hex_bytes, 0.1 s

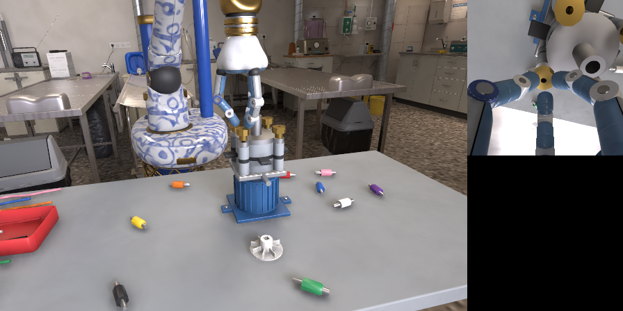R 14 141 556, 0 100 0, 100 0 1, 15, tips 0 -15 147, 14 8 147, -14 8 147. Base. Camera 1160, -1 36 93, 100 3 0

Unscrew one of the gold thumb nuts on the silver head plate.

8008008007FF7FEADCE55800800800800800800800800800800800800
